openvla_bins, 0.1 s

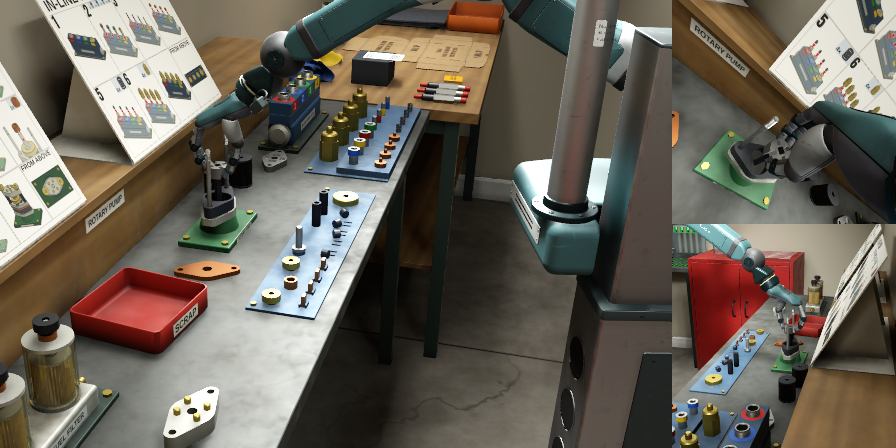R -208 -104 1483, -4 90 44, -95 -17 25, 30, tips 16 25 124, 21 70 125, 4 70 125. Base. Camera 1472, 3 -91 -42

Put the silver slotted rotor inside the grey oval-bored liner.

128 129 129 128 128 128 42 128 128 128 128 128 128 128 128 128 128 128 128
